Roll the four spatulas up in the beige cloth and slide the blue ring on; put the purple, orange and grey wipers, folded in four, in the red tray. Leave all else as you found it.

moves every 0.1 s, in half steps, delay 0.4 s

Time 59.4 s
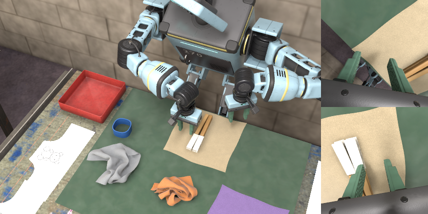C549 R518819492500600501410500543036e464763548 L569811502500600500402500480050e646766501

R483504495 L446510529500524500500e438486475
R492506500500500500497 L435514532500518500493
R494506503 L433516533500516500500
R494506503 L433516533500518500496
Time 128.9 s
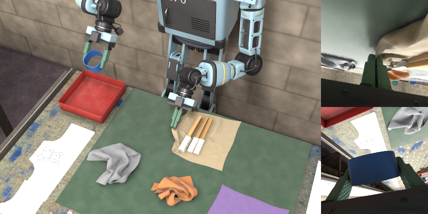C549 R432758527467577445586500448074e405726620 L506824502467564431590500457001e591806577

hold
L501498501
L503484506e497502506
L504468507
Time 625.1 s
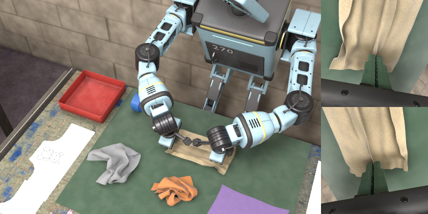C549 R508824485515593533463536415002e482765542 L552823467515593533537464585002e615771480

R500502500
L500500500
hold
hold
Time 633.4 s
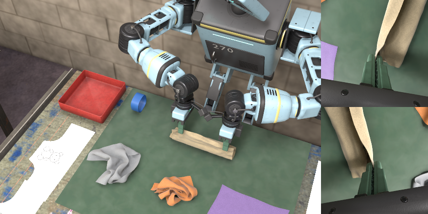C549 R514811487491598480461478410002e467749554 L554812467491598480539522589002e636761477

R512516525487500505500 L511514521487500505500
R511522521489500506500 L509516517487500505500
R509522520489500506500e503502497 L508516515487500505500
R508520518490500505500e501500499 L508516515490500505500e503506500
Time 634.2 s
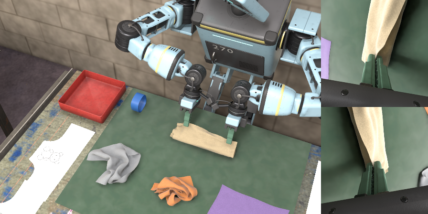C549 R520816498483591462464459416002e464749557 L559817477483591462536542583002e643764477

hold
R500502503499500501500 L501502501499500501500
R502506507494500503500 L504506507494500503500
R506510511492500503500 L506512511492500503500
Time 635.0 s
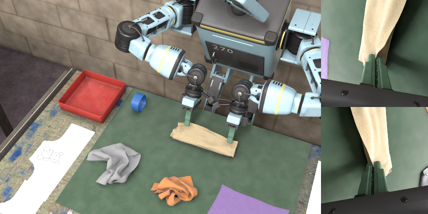C549 R520818500482589458465454419002e464749557 L560818479482589457535546581002e643765478

R503512508494500503500 L505512510493502502500
R503514506494500503500 L505510510493500502500
R502514504494500503500 L503510508494500503500
R501512501496500502500 L503510506496500502500
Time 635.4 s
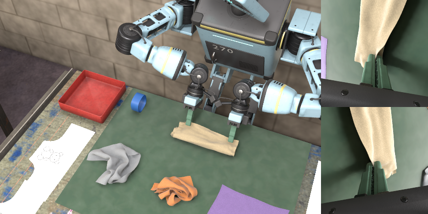C549 R522821502479586453466449421002e464751556 L561821481479586453534552579002e644767478

R501510501496500502500 L503508503496500502500
R500508500 L502506504
hold
R500502500
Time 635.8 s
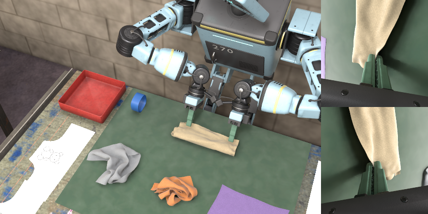C549 R522823504478584450467445423002e465753555 L562823483478583449533555576002e644769478

hold
hold
R500502500504500498500 L503504503504500498500
R500504500507500496500 L503506506508500497500
R500506500510500495500 L503506508510500495500
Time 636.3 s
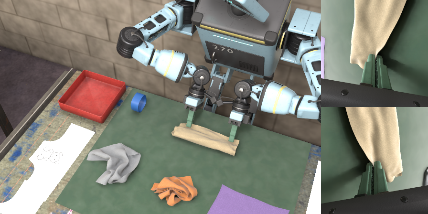C549 R522825504477582448467443424002e465755555 L562824484477582448533557575002e644770478

R500506500510502495500 L503504508510500495500
R500504500506500497500
L501500501
hold
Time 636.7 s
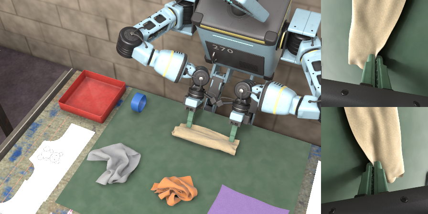C549 R523825504478584450467446423002e465755555 L563825485478584450534554577002e644770478

hold
hold
R500500500503500500507 L500500500503500500507
R500498503504500498509 L501500501504500498509
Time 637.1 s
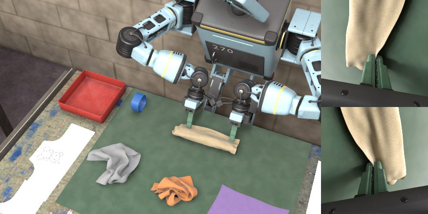C549 R522826504480587454465450420002e464755555 L563825486480586454535550579002e644770478

R501498501504500498500 L501498501504500498500
R502496504504500498503 L500496503504500498503
R504490507504500498500 L504492507506500497500
R506486511506500497500e501482501 L506486511506500497500
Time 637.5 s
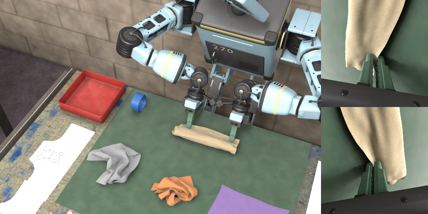C549 R522826504480587456465451420009e464755555 L563825486480587455535549580011e644770478

R506484514506500497500 L506482511506500497500
R505480513508500497514 L506482511507500496514
R502474504517500494500 L503476506515500492500
R497466494522500491512 L499468499524500489513e499472499
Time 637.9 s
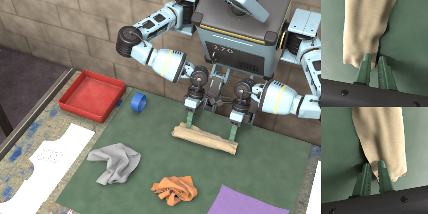C549 R523825505482589459465455418014e464754555 L564824487482589458536545582014e644769478

R497462492525500488500 L497466494527500489500e499470499
R494464492528500488515 L496466493527500489514
R474470484528500488500 L494472478527500489500
R455478475525500488516 L493480461525500488516
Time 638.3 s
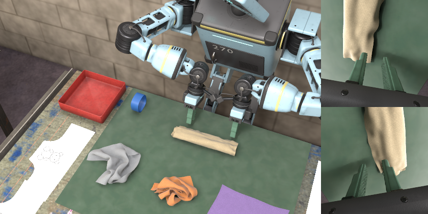C549 R524820507485593468463464414035e464750556 L565819489486593467538536585035e644766478

R445484471524500489500 L491484454525500488500
R448486473521500489500 L491484456522500491500
R468492484514500494500 L496490475514500494500
L500496492504500498500
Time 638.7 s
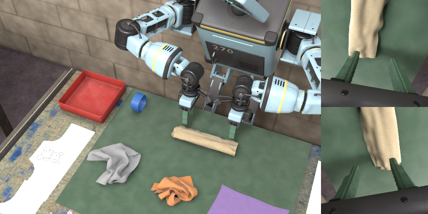C549 R520812504494599488461486409062e463748558 L564812485494599487540515591061e644761477

R500498500
hold
L500502500
hold
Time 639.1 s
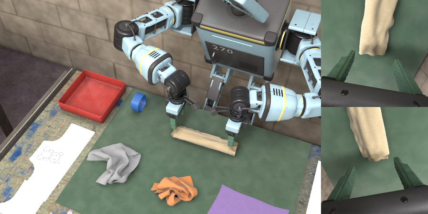C549 R511810499500600501460501408070e462750559 L563810478500600501541499591070e640761477

R499502499 L500502500
L500502500
hold
hold
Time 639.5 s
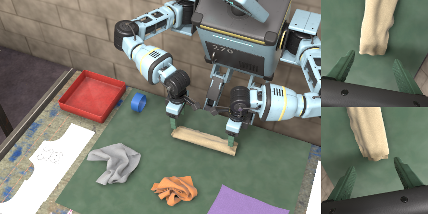C549 R511810499500600501460501408070e462750559 L563810478500600500541500591070e640761477

R515520492500498500511 L482520505500498500509
R532540486500498500522e523512475 L465538511500496500518
R538546483500498500500 L459546511
R533542485500498500500 L462544511500498500500
R521540492 L479540508
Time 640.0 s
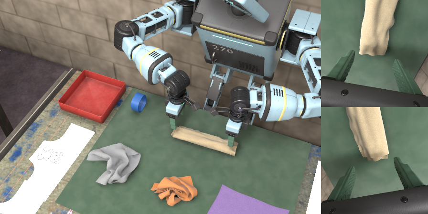C549 R511810499500600500460500408071e462750559 L562810478500600500540500592070e640761477

R506528497 L493526502
R500524500 L500522500
R500526500 L500522500
R500526500 L500524500
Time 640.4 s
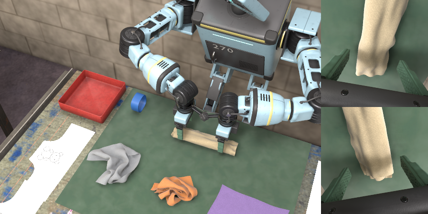C549 R519820496500600501462501408092e467754553 L554820481500600501538499592088e632765477

R500524500500500500491 L500522500500500500494
R500516500 L500514500
R500504497500500500487 L500504500500500500494
R498500496
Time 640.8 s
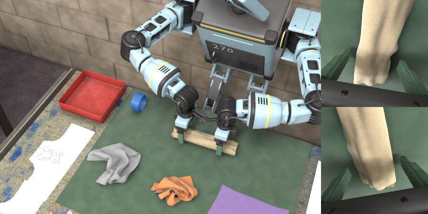C549 R519826495500600501462501408092e468757552 L554826480500600500538500592088e631768478

R498500496500500500490 L500500500500500500494
hold
R499500499500500500490 L500500500500500500494
R498500496
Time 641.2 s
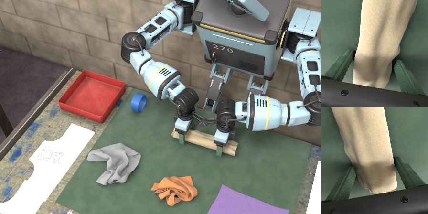C549 R519829495500600501462501408074e468759552 L554828480500600500538500592076e631770478

R498500496
hold
hold
hold
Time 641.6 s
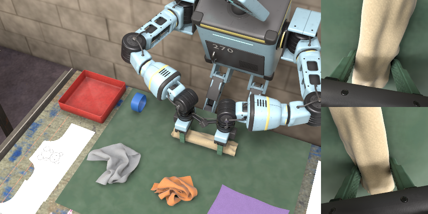C549 R518829495500600501462501408054e468759551 L554828480500600500538500592064e631770478

hold
L500498500
hold
L500498500
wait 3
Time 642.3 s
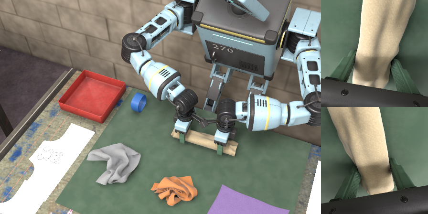C549 R518829494500600501462501408054e469760551 L554828480500600500538500592064e631770478

R503500508500504500500 L501500501500504500500
R505500515500508500500 L502500504500510500500
R508498518500510500500 L502500504500512500500
R509498517500512500500e493492504 L502500504500510500500
R509500517500512500500e494490503 L502500504500510500500e503494497
R511500518500512500500 L503498503500512500500
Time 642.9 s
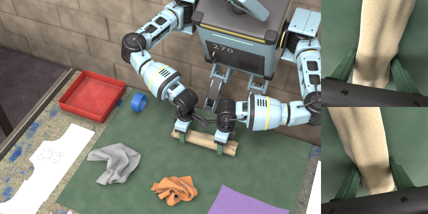C549 R519829495500600501461501408054e468760551 L554828480500600500539500592064e631770478

R509498517500512500500 L503498503500512500500
R509502517500510500500 L503502506500510500500
R509502517500510500500 L502500504500510500500
R511500518500510500500 L503500503500512500500
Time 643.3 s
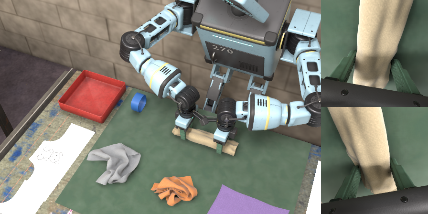C549 R520829499500600501453501412054e467759552 L554828482500600500547499588064e631770477

R512500517500512500500 L503500503500512500500
R512500514501510499500 L502500504500510500500
R507500510501506499500 L500500503500506500500
hold
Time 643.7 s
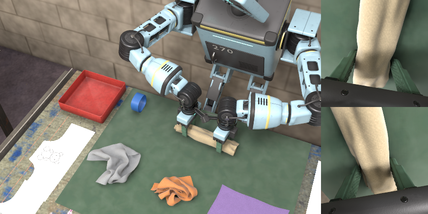C549 R522829502500600500445500416054e466758553 L555828482500600500555500584064e632769477

L500500500
hold
hold
hold
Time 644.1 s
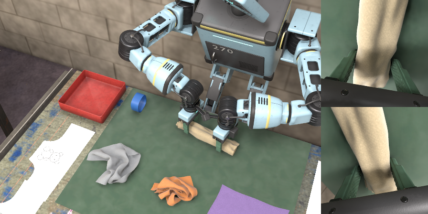C549 R524829505500600500440501420054e466758554 L555828483500600500560500580064e632769477

hold
hold
hold
hold
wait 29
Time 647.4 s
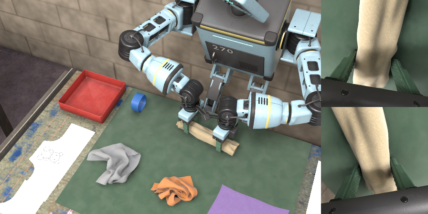C549 R524829505500600500440501420054e466758554 L555828483500600500561500580064e632769477

hold
R501498501 L500500500500502500500
R507498510501508501500 L503500503500508500500
R516500518501514501500 L504500504500512500500
R519500521500516500500 L504500504500516500500
R518500522500516500500 L503500506500516500500
R518500522500516500500 L503500506500516500500
R520500519500516500500 L506500505500516500500
R522500518500516500500e508492494 L507500504501516501500
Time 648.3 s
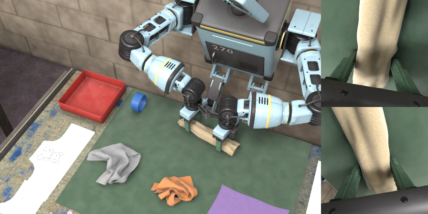C549 R527829508500600501434501425054e466758553 L556828483500600500566500575064e633769477

R520500519500516500500 L506500503501516501500
R522500518500516500500 L504500504500516500500
R522502518501516499500 L506502505500516500500
R523500516501514499500 L504500504500516500500
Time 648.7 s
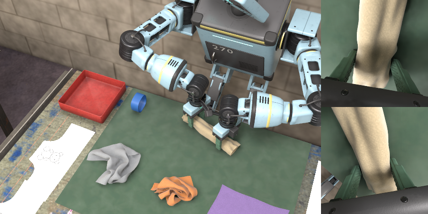C549 R531829512500600500425500434054e467758553 L557828485500600500575500566064e634769477

R523500516500516500500 L504500504500516500500
R522500515501516501500 L506500503500516500500
R523500513501516501500 L506500503501516499500
R526500513500516500500 L506500503501516499500
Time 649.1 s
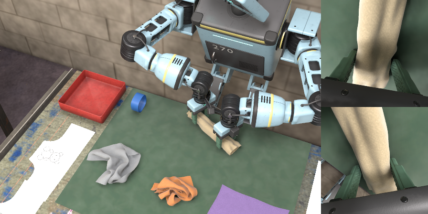C549 R536829516501600500418501443054e468757552 L558828485500600500583500556064e635769477

R523500513500514500500 L506500503500514500500
R513500507500508500500 L503500503500508500500
R504500501 L501500501
hold
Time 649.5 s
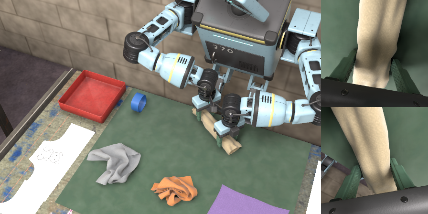C549 R541829520500600501411500454054e471757549 L559828486500600500589500546064e636769477

hold
R510500504500506500500 L503500500500506500500
R519500509500512500500 L504500501500512500500
R522500509500514500500 L506500503500514500500
R523498508500514500500 L506500503500514500500
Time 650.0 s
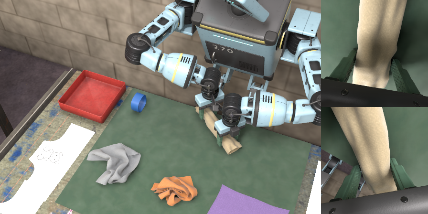C549 R543829521500600500409500459054e473757548 L560828486500600500591499541064e636769477

R523498508500514500500 L504500501500514500500
R523500508501512499500e515494490 L504500501500514500500
R523500505501512499500 L506500503500512500500e507492498
R523500505500514500500 L506500503501512501500
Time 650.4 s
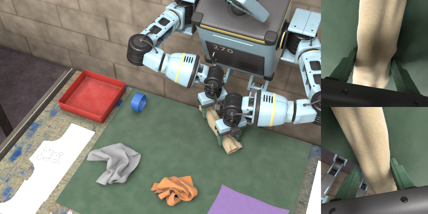C549 R547829522500600500406500467054e475757546 L560828487501600500594499533064e637769477

R523500505500514500500 L506498500500514500500
R521500506500514500500 L506500500500514500500
R523500505500514500500 L504500501500514500500
R524500503500512500500 L504500501500514500500
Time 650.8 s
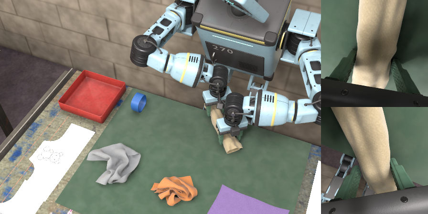C549 R552829524500600501403501477054e479757544 L562828487500600500597500523064e638769477

R523500502500512500500 L506500500500512500500
R523500502500514500500 L506500500500512500500
R523500502500514500500 L506500500500514500500
R523500502500512500500 L506500500500514500500
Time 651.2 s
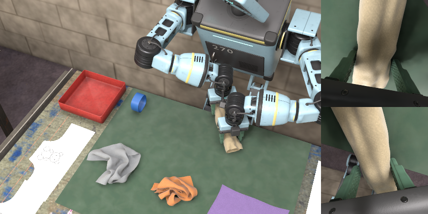C549 R557829525500600500401500487054e483757542 L563828487500600500599500512064e639768477

R513500501500508500500
hold
R500500500
hold
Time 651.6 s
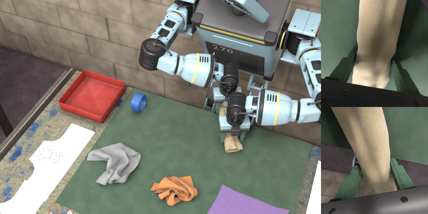C549 R562829525500600500400500497054e487757539 L564828487500600500600500502064e640768477

hold
R499498499500500500513
R496498499500500500525
R494496500
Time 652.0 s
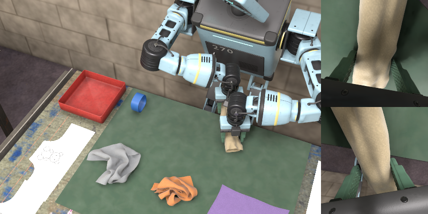C549 R564829526500600500400500500054e489758539 L564828487500600500600500500064e641768477

R494494500
R497484500
R500474500
R500470500
R500468500
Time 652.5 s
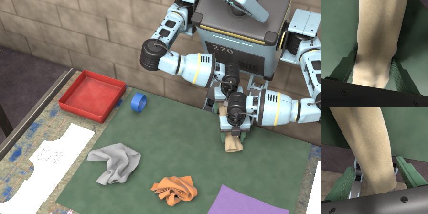C549 R563828526500600500400500500079e488757539 L564828487500600500600500500064e641768477

R500468500
R499470501500498500507
R484474515500490500500
R468474525500482500507
